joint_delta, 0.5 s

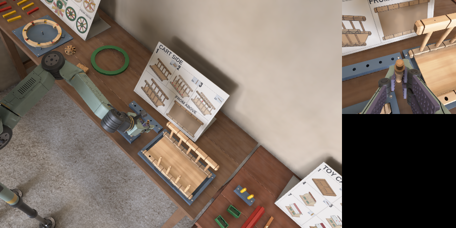R joints -5 104 82 109 117 85 -81, 665 -431 99, 62 -30 -73, -43 -90 0, 10. Torso joints 541. Base. Camera 128 -698 1213, 50 17 -85, 56 -81 17

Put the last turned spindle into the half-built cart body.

R649519521446493557426490 B500500500
